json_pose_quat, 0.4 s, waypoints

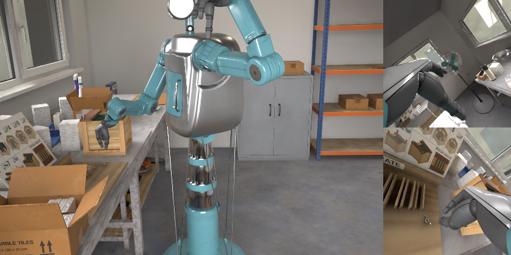R 432 -150 113, 0 0 -100, 50 -87 0, 4, tips 15 33 125, 15 61 126, 6 44 74. L 215 564 652, 40 32 -86, -57 -64 -51, 96, tips 15 12 123, 21 -106 124, 4 -106 125. Base. Camera 653 1566 666, -35 -90 -27, -93 37 -3
{"right": {"position": [0.432, -0.150, 0.113], "rotation": [0.000, -0.966, -0.259, -0.001], "gripper": 0.004, "thumb": [0.015, 0.033, 0.125], "index": [0.015, 0.061, 0.126], "middle": [0.006, 0.044, 0.074]}, "left": {"position": [0.215, 0.564, 0.652], "rotation": [0.233, -0.897, 0.351, -0.133], "gripper": 0.096, "thumb": [0.015, 0.012, 0.123], "index": [0.021, -0.106, 0.124], "middle": [0.004, -0.106, 0.125]}, "base": [0.000, 0.000, 0.000]}

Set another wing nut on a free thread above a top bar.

{"right": {"position": [0.429, -0.150, 0.058], "rotation": [-0.001, -0.998, -0.067, 0.000], "gripper": 0.005, "thumb": [0.015, 0.033, 0.124]}}
